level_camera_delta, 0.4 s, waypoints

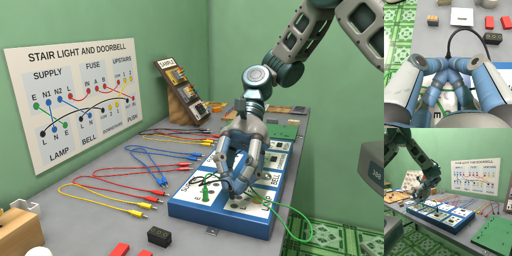R 72 306 510, -31 65 -69, -46 54 71, 1, tips 0 -12 158, 13 0 159, 0 8 157, -9 0 157. Base. Camera 396, -2 33 94, 100 5 0

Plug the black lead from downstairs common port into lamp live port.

R500504500500500500499t500522487i468500478m500472480r528500480 B500500500
